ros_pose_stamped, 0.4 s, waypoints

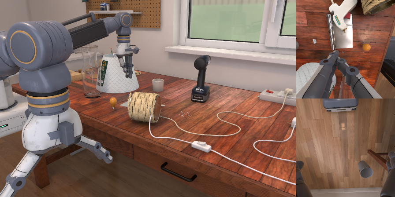R 676 48 137, 0 0 -100, 0 100 0, 126, tips 0 -101 126, 12 100 130, -12 100 130. L 221 683 150, 0 0 -100, 0 -100 0, 0, tips 0 -22 142, 12 -25 158, -12 -25 158. Camera 1012 -130 422, -59 74 -33, 78 62 0
right_pose: {position: {x: 0.6763, y: 0.0479, z: 0.1369}, orientation: {x: 0.000, y: -1.000, z: 0.001, w: 0.001}}
right_gripper: {position: 0.1261}
right_thumb: {thumb_x: 0.0000, thumb_y: -0.1009, thumb_z: 0.1264}
right_index: {index_x: 0.0115, index_y: 0.0998, index_z: 0.1303}
right_middle: {middle_x: -0.0115, middle_y: 0.0998, middle_z: 0.1303}
left_pose: {position: {x: 0.2212, y: 0.6828, z: 0.1503}, orientation: {x: 1.000, y: 0.000, z: -0.001, w: 0.001}}
left_gripper: {position: 0.0000}
left_thumb: {thumb_x: 0.0000, thumb_y: -0.0219, thumb_z: 0.1424}
left_index: {index_x: 0.0115, index_y: -0.0255, index_z: 0.1577}
left_middle: {middle_x: -0.0115, middle_y: -0.0255, middle_z: 0.1577}

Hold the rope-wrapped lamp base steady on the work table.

right_pose: {position: {x: 0.6743, y: 0.0525, z: 0.1366}, orientation: {x: -0.013, y: -1.000, z: -0.004, w: 0.003}}
right_thumb: {thumb_x: 0.0000, thumb_y: -0.0928, thumb_z: 0.1337}
right_index: {index_x: 0.0115, index_y: 0.0896, index_z: 0.1363}
right_middle: {middle_x: -0.0115, middle_y: 0.0896, middle_z: 0.1363}
left_pose: {position: {x: 0.2228, y: 0.6809, z: 0.1497}, orientation: {x: 1.000, y: 0.000, z: 0.000, w: 0.000}}
left_thumb: {thumb_x: 0.0000, thumb_y: -0.0369, thumb_z: 0.1299}
left_index: {index_x: 0.0115, index_y: -0.0155, index_z: 0.1569}
left_middle: {middle_x: -0.0115, middle_y: -0.0155, middle_z: 0.1569}
